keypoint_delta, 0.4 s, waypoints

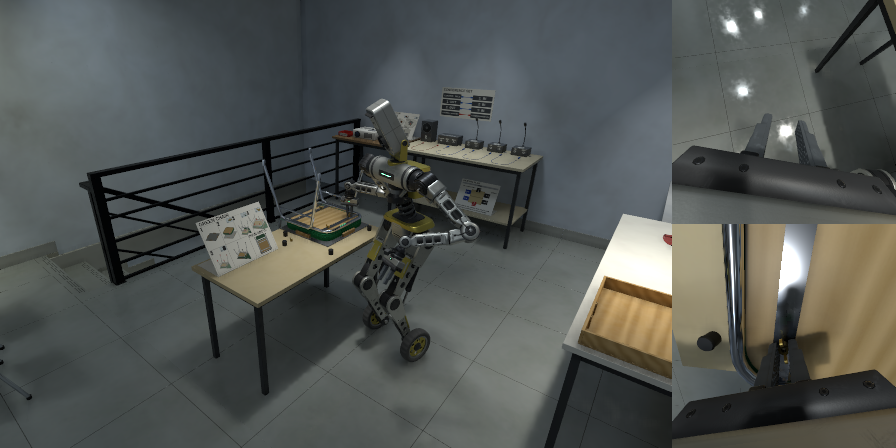R 94 1015 2481, 0 100 0, -95 0 32, 14. L 226 1000 1642, -47 85 -23, -44 0 90, 34. Base. Camera 1720, 0 40 92, 100 0 0

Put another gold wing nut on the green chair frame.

R500500500501500477495500523 L500500500 B500500500
